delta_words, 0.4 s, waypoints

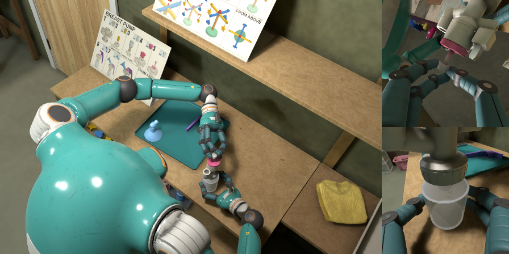R 137 1133 627, -53 31 79, 83 0 56, 55, tips 0 -36 145, 12 36 146, -12 37 146. L 140 964 636, 12 21 -97, 88 43 20, 1, tips 0 10 144, 12 -17 147, -12 1 143. Base. Camera 1176, 5 79 61, 100 -6 0

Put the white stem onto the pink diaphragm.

R right 0 tipaway 0 close 14t500527492i500478495m500476494 L down 10 close 1t500490495i500516494m500503499 B499500500
